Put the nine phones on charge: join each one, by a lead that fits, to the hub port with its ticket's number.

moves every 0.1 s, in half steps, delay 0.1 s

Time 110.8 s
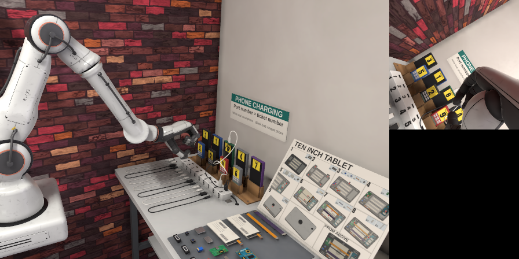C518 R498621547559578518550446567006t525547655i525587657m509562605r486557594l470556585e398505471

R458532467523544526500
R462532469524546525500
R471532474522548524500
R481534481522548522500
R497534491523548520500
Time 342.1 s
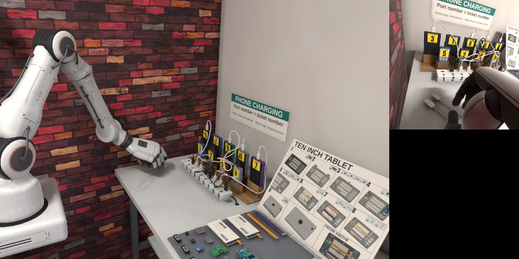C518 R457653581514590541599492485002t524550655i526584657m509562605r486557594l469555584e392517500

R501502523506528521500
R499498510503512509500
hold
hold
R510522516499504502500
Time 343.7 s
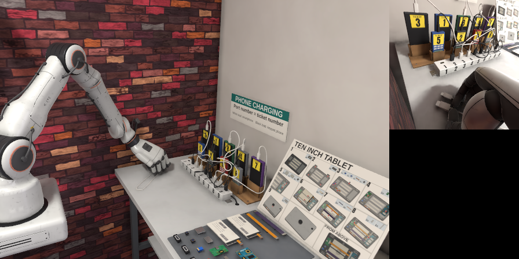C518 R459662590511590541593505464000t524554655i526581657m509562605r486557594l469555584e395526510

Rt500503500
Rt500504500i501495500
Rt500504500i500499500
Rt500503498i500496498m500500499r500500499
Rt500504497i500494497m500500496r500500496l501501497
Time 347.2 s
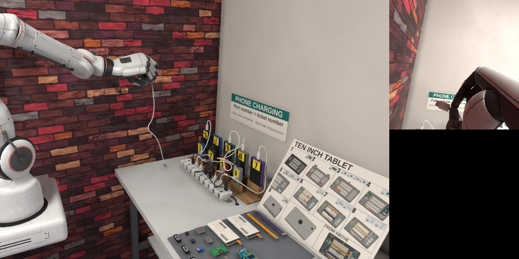C518 R457550567548566558577437508000t524557656i526575657m509564589r486560580l469559572e364499433

R498458512472482451500
R499464510472484451500
R499470510470486450500
R497476510469486452500
R496480511469486452500
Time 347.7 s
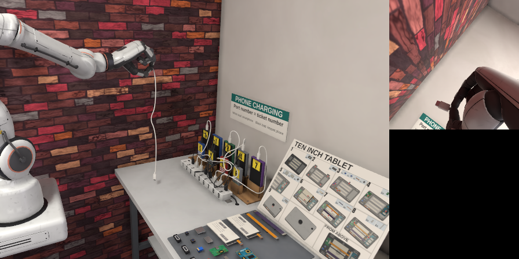C518 R458538570569554549539416539000t524557656i526575657m509564589r486560580l469559572e363499433

R497484510469488452500
R497486510469488452500
R497486510469488452500
R497488510469490452500
R499494510469490452500
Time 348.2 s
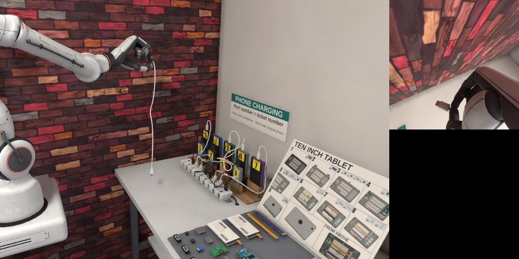C518 R458532573585530543492427568000t524557656i526575657m509564589r486560580l469559572e363499435

R501502511469490452500
R503512511467490453500
R507536511463490458500
R513564513463490465500
R525590514466492476500
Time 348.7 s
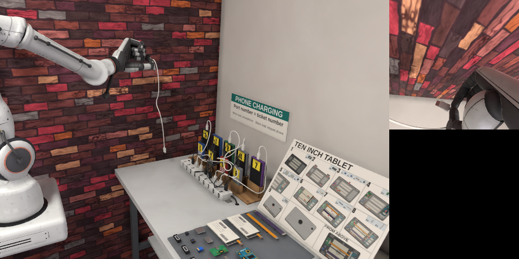C518 R458534577590507544462459583000t524557656i526575657m509564589r486561580l469559572e364498439

R538606519470496488500
R557604525474500496500
R572594530479502499500
R576592531482504503500
R574594531485504506500
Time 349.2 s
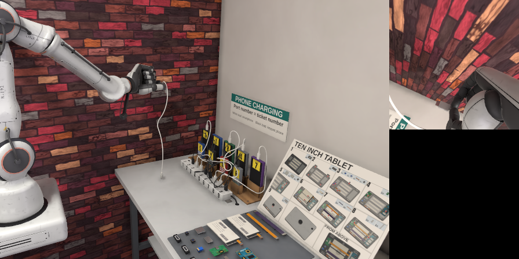C518 R470560583589508544457488589000t524557656i526575657m509564589r486560580l469559572e376498456

R562598529487502506500
R549606523487502508500
R532614517486502510500
R521616513486500510500
R516618509488500511500
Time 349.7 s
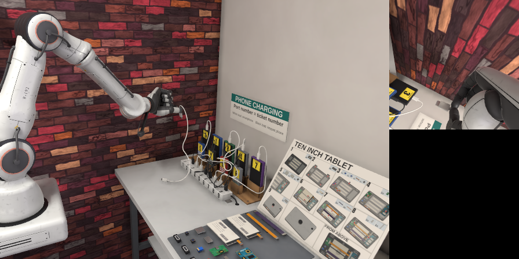C518 R486590591590519540459498591000t524557656i526575657m509564589r486560580l469559572e393505476

R514618509487500513500
R511620510487500513500
R511616512490500511500
R518604516493500508500
R529584520496500505500
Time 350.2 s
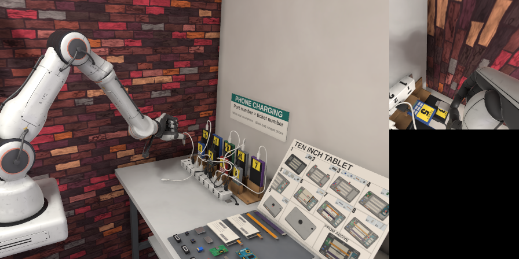C518 R491624595587532537459505591000t524557656i526575657m509564589r486560580l469559572e407517491

R536560520
R534540518
R520520509
R506502502
hold
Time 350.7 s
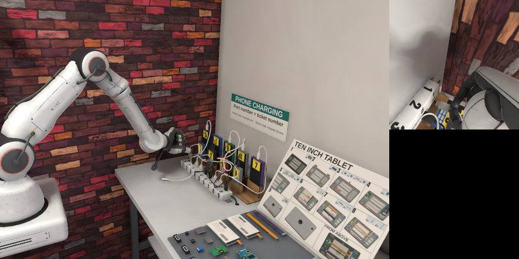C518 R499640600586535536459507591000t524557656i526575657m509564589r486560580l469559572e416529500

Rt502510495i502491495m500500499r499501499
Rt501507497i501494497l500501499
hold
Rt501507496
hold
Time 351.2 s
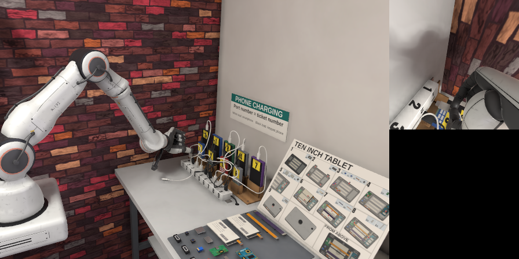C518 R499640600586535536459506591000t524557656i526575657m509564588r485561579l469560572e416529500

R499496497
hold
hold
hold
R499502497505500504500
R497508495508500509500
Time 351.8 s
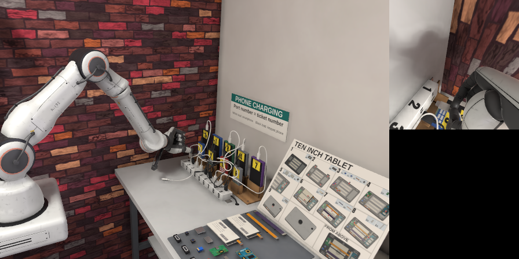C518 R499640600586535537459506591000t524557656i526575657m509564588r485561579l468560572e416529500

R497510495508500509500
R497508495506500506500
R497506497
R499504497
R499502497
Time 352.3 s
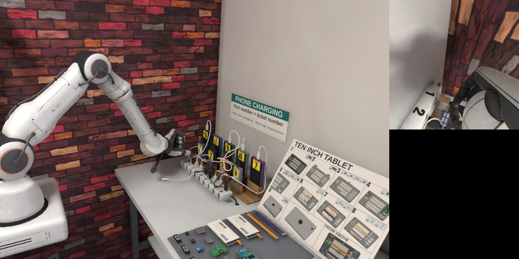C518 R498643600584538538459499591000t524557656i526575657m509564588r485561579l468560572e418531500

R499502497
hold
Rt502508496i502492496m500500501l501499501
Rt502509495i502491495
Rt502511494i502490494
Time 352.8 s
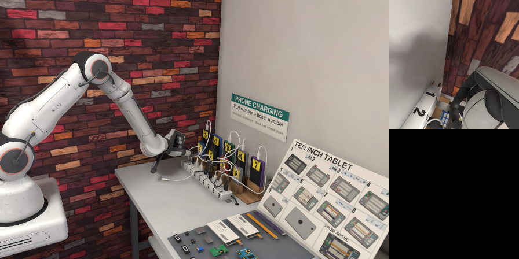C518 R498643600584538538459499591000t524557656i527575657m509564589r485561579l469560572e418531500

R499502496t502512493i502489493
Rt502514493i502487493
hold
R497502495
R497504495
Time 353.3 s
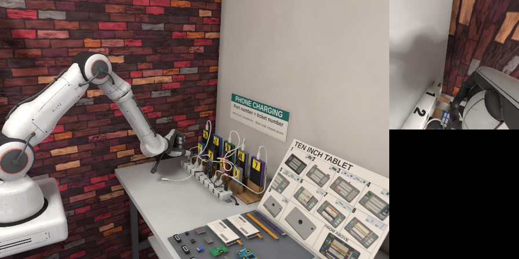C518 R498643600584538538459499591000t523557656i526575657m509564589r485561579l469559572e418531500

hold
R497504495
hold
hold
hold
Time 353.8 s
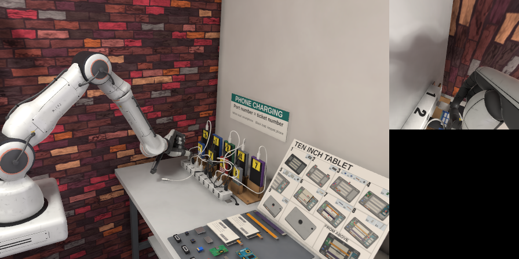C518 R498643600584538539459498591000t523557656i526575657m509564589r485561579l469559572e418531500

hold
Rt504521487i504480487m500500501r500500501l501500501
R497506497t506530480i507472480
R497508495t506531479i507471479
R497508495r500500499
R497510495m500500499l500500499
hold
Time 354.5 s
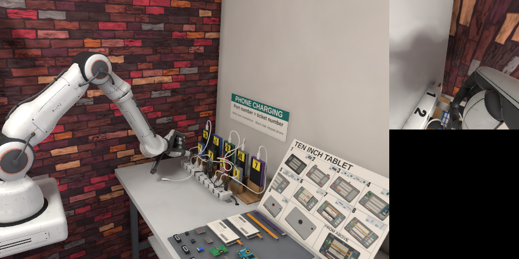C518 R498643600584538539459498591000t523557656i526575658m509564590r485561580l469559573e418532500

R496514494
R496518494
R496524494
R496526494
R496528492
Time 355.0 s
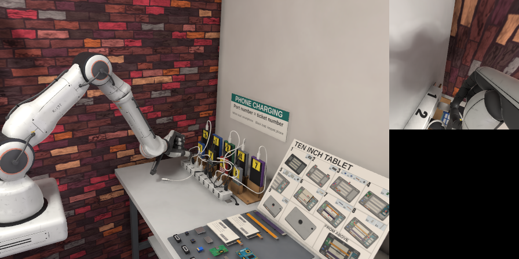C518 R497644600584537539459498591000t522557656i526576658m509564589r486561580l468559572e418532501

R498528493
hold
hold
hold
R497508495
R499498497500500500500
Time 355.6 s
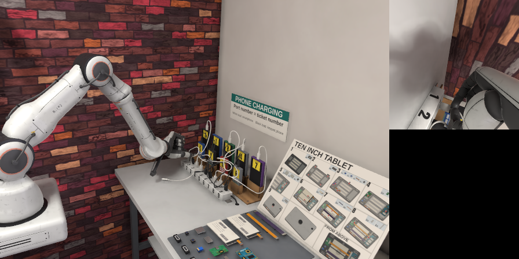C518 R497645600584537539459498591000t521557656i526576658m509564589r486561580l468559572e419533501

R501496498t506522486i505479485m500500503r500499502l501499502
Rt504505495i501497494m500499506r500499505l501498504
R499496497t503492498i499509498m499498513r500497512l501497510
Rt503489500i499511499m500499508l501498506
Rt501488501i498511502m500500504
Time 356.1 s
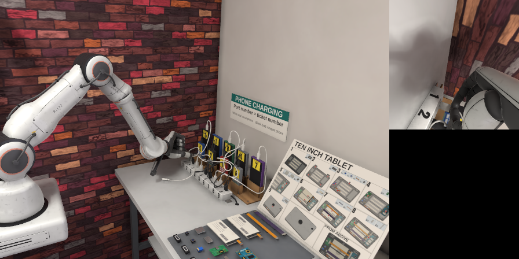C518 R498645600584537539459498591000t524556654i526577655m509562596r486559586l469557577e419533501

Rt500495501i499504501m500500503r500500503l501500502
Rt499500500l501499503
Rt500502500i500499500m500500503r500500502l500500503
Rm500500503l500500502
hold
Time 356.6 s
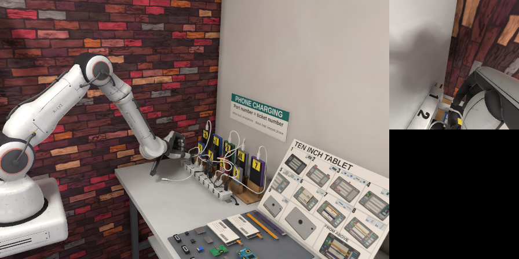C518 R497645600584537539459498591006t524547655i525587657m509561603r486557594l469556584e418533501

Rl501500501
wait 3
R478482489
R456466475501500503500
R442462458505498516500
R443472443510496535500
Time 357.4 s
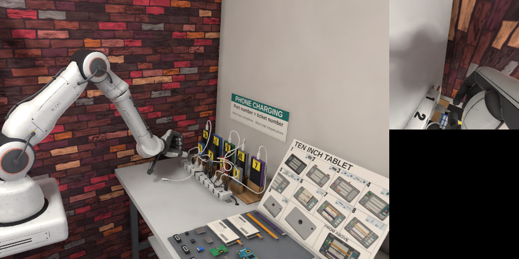C518 R493642597584538539459498591005t524548655i525587657m509561605r486557594l470556585e416528499

R453484438514496549500
R466492443515496556500
R488496454512496559500
R504498461510496560500
R515498467507498561500
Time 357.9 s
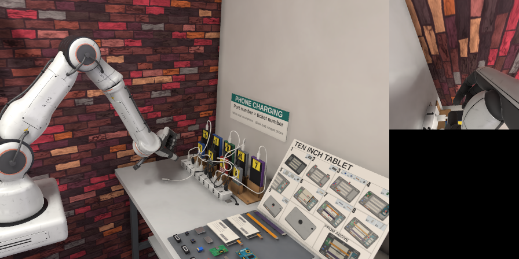C518 R481639583556567549463467587005t525548655i525587657m509561605r486557594l470556585e416519485

R519500468503496562500t500502500i500497500
R518500470495496559500t500505498i501495498m500501499r500500498l500500499
R518500472490496558500t500501500i500498500m500501501r500500499l501500500
R515500473483498553500t500505498i501495498m500500499r500500499l500500499
R516500471477500549500t500499501i500501501m499500501r500500501l500500501
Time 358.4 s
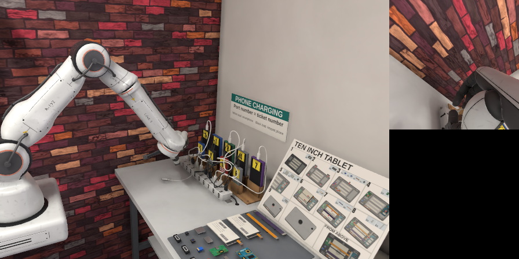C518 R482641576516586548481455587000t525551654i526583656m509562605r486557593l470556584e424523481

R513500473470504547500
R511504472464506545500m500500501
R504512470460508539500
R496520467455512536500
R490524467452516531500
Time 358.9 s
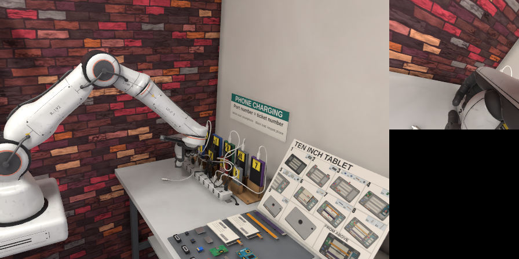C518 R483644566474595518501482598002t525550655i526584657m509562605r486557594l469556585e431531482

R486528466451518526500
R487536470456516519500
R490546478464514513500
R492538487477510507500
R494516494
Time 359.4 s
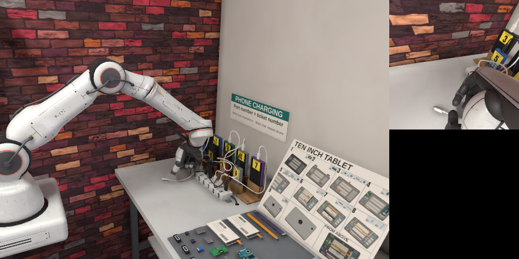C518 R480653557456589489515520597002t525550655i526584657m509562605r486557594l469556585e433536487

hold
hold
hold
hold
R499500497
R498502499
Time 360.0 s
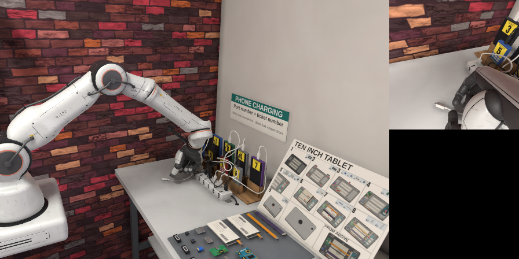C518 R480655557455588486517524596002t525550655i526584657m509562605r486557594l470556585e433537487

hold
hold
hold
R484512503494500500500
R472526508487502502500
R477528505
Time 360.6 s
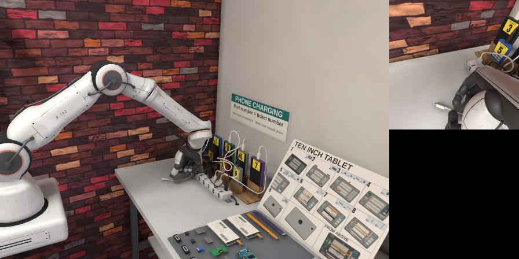C518 R477658557455587483517527595002t525550655i526584657m509562605r486557594l470556585e433538490

R491520501
R499510497500500500500
hold
Ri499501501
Rt500503500i500499501
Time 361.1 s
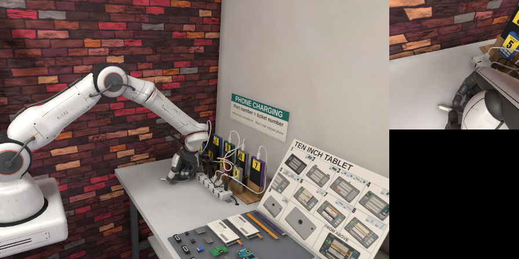C518 R476661558454587481517530594001t525550655i526583656m509562605r486557594l470556585e433539491

Rt500506500i500496501
Rt500505500
Rt500504500i500495500
Rt500503500i500495500
Rt500504500i501495500
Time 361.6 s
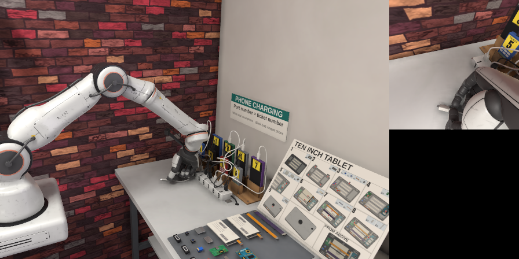C518 R476661558454587481517529594000t525555655i526579657m509561605r486557594l470556585e433539491

Rt500504500i501495500
Rt500500499i500499499
Rt500504497i500496497m500500499r500500498l501500498
Rt501506497i501495497m500500496r500500496l501500496
Ri501494498m500500495r500500496
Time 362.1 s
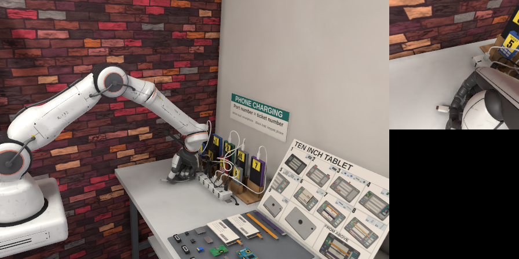C518 R476661558454587481517530594000t524557655i527575656m509561605r486557594l470556585e433539491

R499492497t501506498i501494498m500500495r500500496l500500496
R497482497t501507497i501494497m500500496r500501496l500501497
R499470497i501493496m500500496l500501497
R499464497t501508496m500501496r500501497l500501497
R501474498i501492496m500501497r500501497l500501498
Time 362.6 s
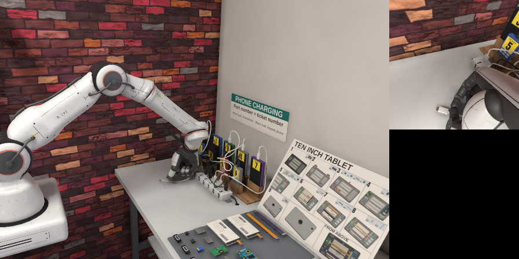C518 R476658558454587481517530594000t525558655i527574657m509562598r486558587l470557579e432537490

R499490497t501509496m500501497r500501497l500501498
Rt501509495i502491495r499501497
Rt501505497i501496497m500500496r500501496l501501497
R499500497503498499500t500502499i500499499l500501498
R496506494517496499500t500499499i500502499m500500501r500500501l501500501
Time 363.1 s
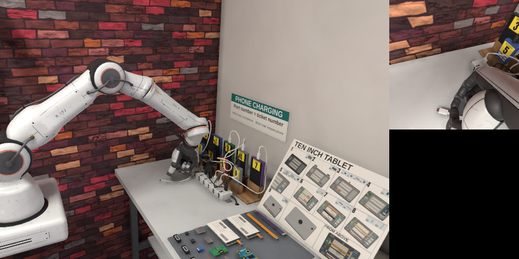C518 R476655558454587481517530594000t524558655i527574657m509563593r486559582l469558575e432536489

R493512489532492498500t500493500i499507500m500497506r500496505l500499502
R492518485537492495500t500491500i499510500m499500508r500498508l500498506
R494520487533494494500m499500506
R494524492520496496500m500500504r500499505
R497524495t500504500i500499500m500500507r500500505l501499505
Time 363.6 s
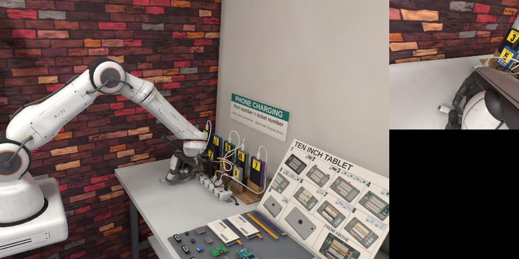C518 R474660557458591501511504599003t524549654i526585657m509562599r486557589l469557580e434535484

R498516499502502501500t500506500i500497500
hold
Rt500503500i500497500
Rt500502500i500497500
Rt500502500i500496500
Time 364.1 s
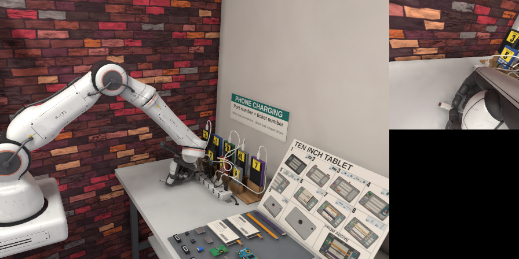C518 R475662557459591503512502599000t524555654i526582656m509562605r486557594l470556584e435536484

Rt500503500
Rt500503500i501496500
R497500497t500503500i501496500
Rt500503500i501495500
Rt500502499i500497499m500500499
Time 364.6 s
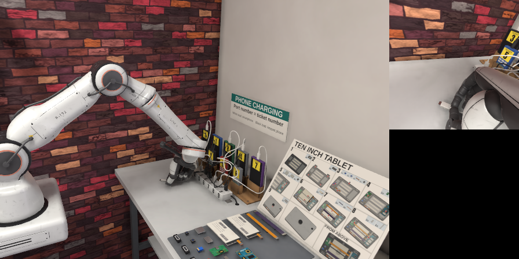C518 R475662557459591503512502599000t525558654i527578657m509562606r486557594l470556584e435536484

Rt501507496i501493496m500500496r500501497l501500497
Rt501512494i502488493m500499495r500500496l501501496
Rm500500495r500500496
Rm500500495r500500496l501501496
Rm500500496r500500496
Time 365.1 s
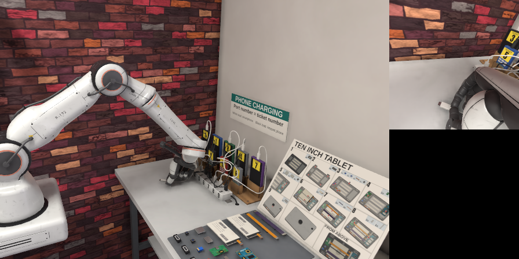C518 R475662557459591503512502599000t525558655i527577657m509561601r486557590l470556581e435536484

Rm500500496r500500496l500501497
Rm500500496r499501496l500501497
Rm500500496r499501496l500501497
R497492497m500500496r500501496l500501497
R497480497
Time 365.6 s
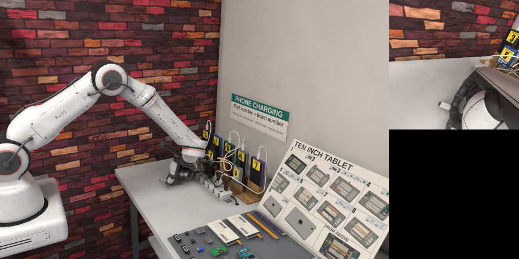C518 R475662557459591503512502599000t524558655i527577657m509562594r486558584l470558575e435536484

R498464499t502510494i502490494m500501497r500502498l500501498
R500458500t501507496i501493496r499502498l500501498
R500470500t501506497i501494497m500502498
Rr499502499
hold
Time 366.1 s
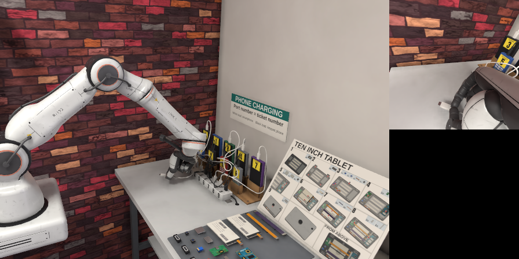C518 R474655557459591503512502599000t524558655i527577657m509564589r486560580l469560572e432532483

hold
R514472509514494482500
R531446521529488463500
R538432525532488454500
R536436524530488453500t501508496i501493496
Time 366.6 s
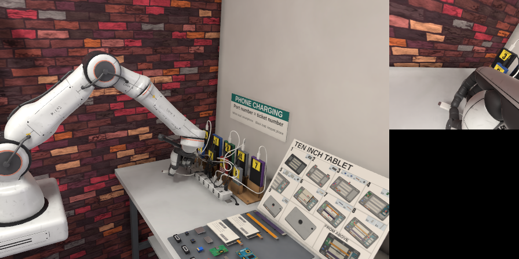C518 R478650560471595511507490599000t525558655i527577657m509564589r485561580l469560572e430528481

R537436529527488450500t501509495i501491495
R538440531523488449500t501510495i501490495
R539440536519490447500t502511494i502489494
R538442538517490447500t502512493i502488493
R539442540514490446500
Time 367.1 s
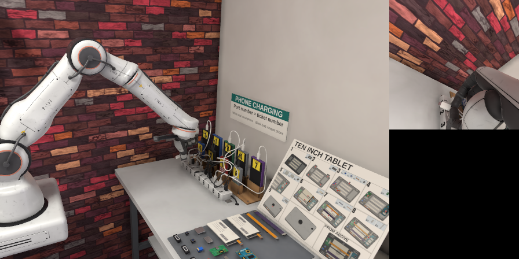C518 R491633570514594533486469594000t524558655i526577657m509564589r485561580l469560572e421519478

R539442540510492444500
R539440540508494444500
R541438543507494441500
R542440545503494440500
R546442545500496443500
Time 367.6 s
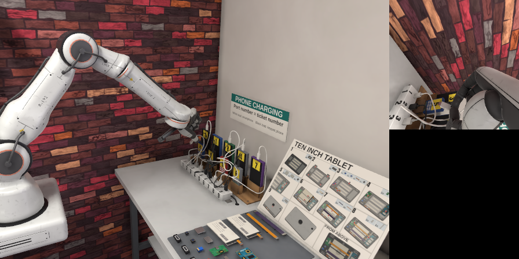C518 R505616582555572543464475590000t524558655i526577657m509564589r485561580l469560572e415516479

R552452547498498447500
R560470547497500453500
R562492543497502463500
R562508537498502474500
R555520531499500483500
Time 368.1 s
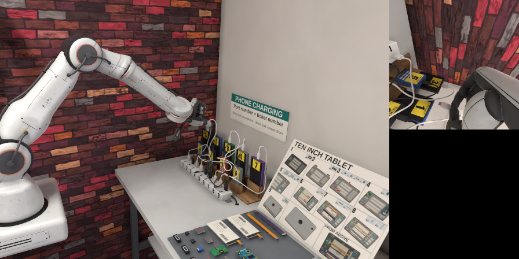C518 R523605596582541541456497590000t524558655i526577657m509564589r485561580l469560572e419523487

R543522523501500490500
R523512512
R506502502501500498500
hold
R499498497t502509495i502491495r500501499
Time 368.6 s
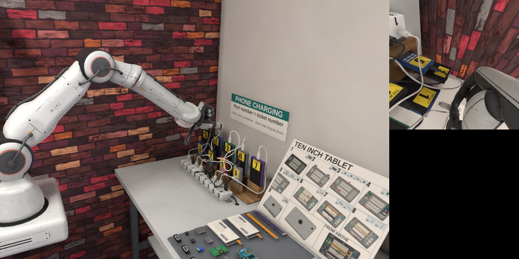C518 R531608601584536541456500590000t524558655i526577657m509564589r485561580l469560572e423528490

Rt501506497i501494497
R501500498
R499506497500502500500
R499512497499504502500
R499512497
